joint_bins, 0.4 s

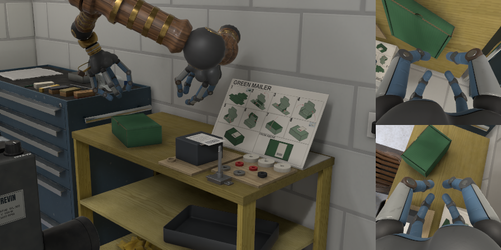R joints 63 63 -90 93 97 -73 61, 685 -241 188, 2 61 -79, 80 -48 -35, 37, tips 0 -28 179, 28 0 179, 0 28 179, -28 -1 179. L joints -60 89 117 117 -48 -77 -118, 652 83 167, 32 -34 -89, -58 67 -46, 60, tips 0 40 179, 40 0 179, 0 -39 179, -40 0 179. Torso joints 500. Base. Camera -747 -1324 573, 77 58 -27, 60 -80 0

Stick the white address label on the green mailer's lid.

152 120 131 130 140 119 114 49 128 128 128 128 128 128 128 128 128 128 128 128 136 130 122 110 100 124 145 78 128 128 128 128 128 128 128 128 128 128 128 128 128 128 128 128
